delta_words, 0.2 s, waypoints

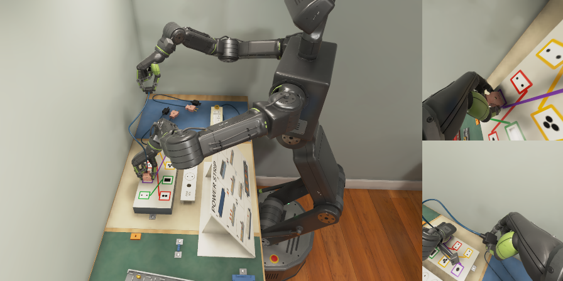R -232 643 948, 0 93 -37, -100 -3 -9, 10, tips 13 31 124, 15 65 125, 6 45 62, -10 43 56, -22 42 51. L -245 903 727, 9 92 -37, 100 -9 2, 18, tips 12 -23 124, 15 -66 124, 6 -46 63, -10 -43 56, -22 -41 51. Base. Camera 1768, 0 70 72, 100 -1 0

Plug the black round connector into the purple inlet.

R left 3 down 1 near 1 tipaway 0 close 10t506537482i508461480r499500500l501499501 L right 3 down 5 near 3 cw 1 tipright 1 close 15t508455480i508540480m500501500r500500500l500500500 B500500500
